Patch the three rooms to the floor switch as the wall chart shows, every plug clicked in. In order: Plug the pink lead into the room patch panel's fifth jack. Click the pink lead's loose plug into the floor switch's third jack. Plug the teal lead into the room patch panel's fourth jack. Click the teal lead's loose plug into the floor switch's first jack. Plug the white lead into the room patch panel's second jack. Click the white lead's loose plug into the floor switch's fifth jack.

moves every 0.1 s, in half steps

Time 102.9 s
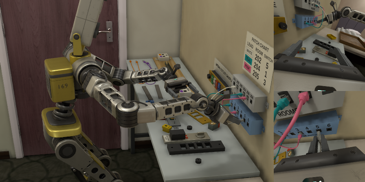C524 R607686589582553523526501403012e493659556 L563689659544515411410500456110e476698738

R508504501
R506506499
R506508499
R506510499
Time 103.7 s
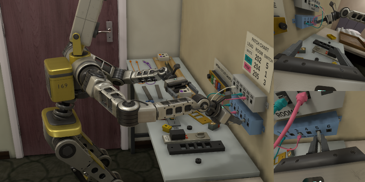C524 R608686589582552524527501404012e494658556 L563689659544515411410500456110e476698738

R506506489e502484500 Le500502498
hold
hold
hold
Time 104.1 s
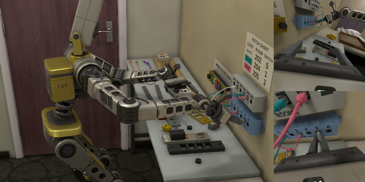C524 R608686589582552524528501404012e494656556 L563689659544515411410500456110e475698738

R504506487500504500505
R505506491500506502500
R503504495
R504502499498506502500
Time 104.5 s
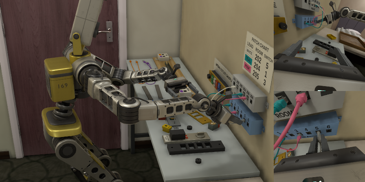C524 R608686589582552523526502403013e494656556 L563689659544515411410500456110e476698738

R502500502498506502500
R501500506501506504500
R501498508502508510500
R500498510502510514500
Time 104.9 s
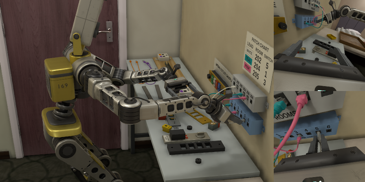C524 R608686589581556518521502402013e495656557 L563689658544515411410500456110e476698738

R501498508507510515500
R501498506507508515500
R501498504498506512500
R502500502489504508500
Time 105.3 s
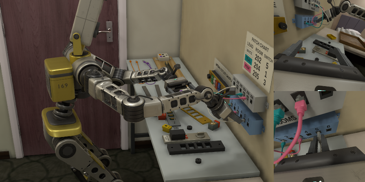C524 R608685589576563514514505401013e499655559 L563689659544515411410500456110e476698738

R502500500482502503500
R500502500480500499500
R502502500486500498500
hold
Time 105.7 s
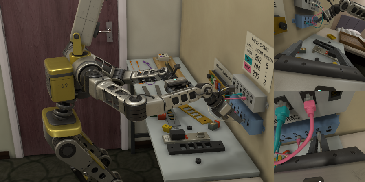C524 R609685589575566505512493401013e500655561 L563689659544515411410500456110e476698738

R508500501504498501500
R512500502511498502500
R514498502512500502500
R510498500510502500500
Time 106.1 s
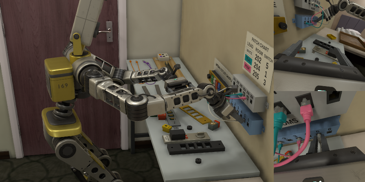C524 R610685590574567509513499401013e502655562 L563689659544515411410500456110e476698738

R510498500
R512498502
R516498501
R521498503502500498500
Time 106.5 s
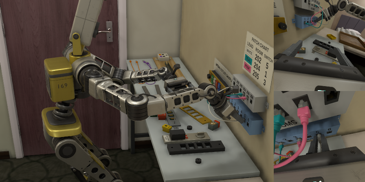C524 R611685590573567510513501401013e502655562 L562689658544515411410500456110e475698738

R525498502
R504502499500500498500
R502500500
hold
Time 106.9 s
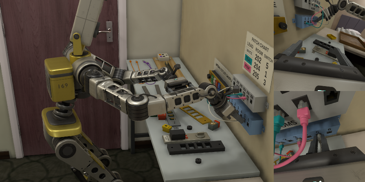C524 R611685590573568510513501401013e502655562 L563689659544515411410500456110e476698738

hold
hold
hold
R500498500501500496500
R494498499
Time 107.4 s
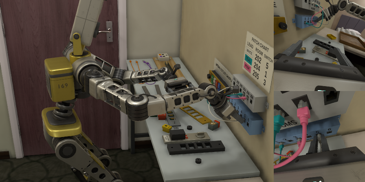C524 R611685590574567511513501401013e502655562 L563689659544515411410500456110e476698738

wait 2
R494498499
hold
R494498499500500500513
R496498499
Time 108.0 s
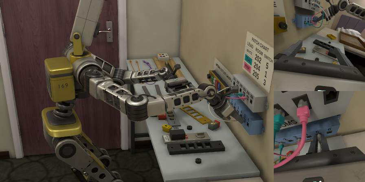C524 R611685590574566511513501401015e501656562 L563689659544515411410500456110e476698738

R498498500
hold
hold
hold
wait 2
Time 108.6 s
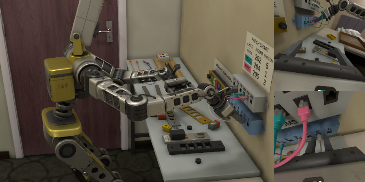C524 R610685590574566511513501401026e501656561 L563689659544515411410500456110e475698738

R488488498
R471474499
R461466509
R457464523
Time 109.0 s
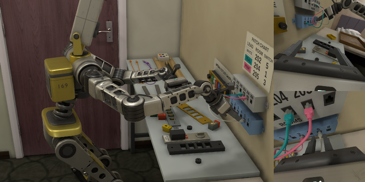C524 R605680590574566511513501401026e498655559 L563689659544515411410500456110e476698738

R457466534
R453464536
R446456527
R436452517
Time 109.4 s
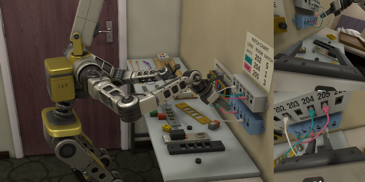C524 R596673596574566510513501401026e493654556 L563689659544515411410500456110e476698738

R421460503
R410472493500500500526
R417482475
R433492461500500500540
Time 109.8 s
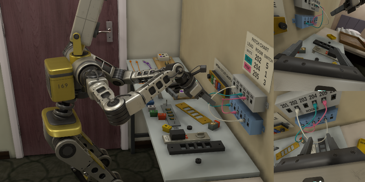C524 R577665595575566510512501401052e481654550 L563689659544515411410500456110e476698738

R458498454500500502525
R481500457
R496500474
hold
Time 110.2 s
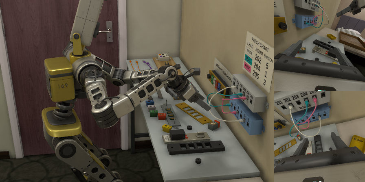C524 R571665587574566510513501401077e472654548 L563689659544515411410500456110e476698738

R500500498
hold
R500500500
hold
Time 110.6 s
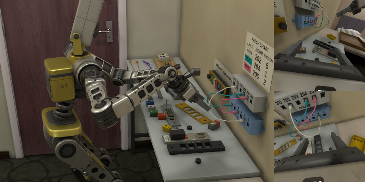C524 R571665587574566510512501401077e472654548 L563689659544515411410500456110e476698738

hold
hold
hold
hold
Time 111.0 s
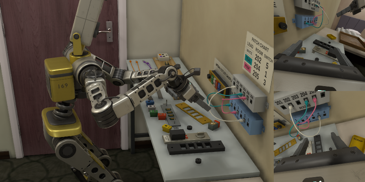C524 R571665587574566510512501401077e472654548 L563689659544515411410500456110e476698738

hold
hold
hold
hold
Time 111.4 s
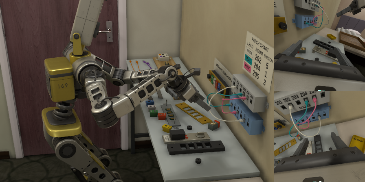C524 R571665587574566510512501401077e472654548 L563689659544515411410500456110e476698738

done
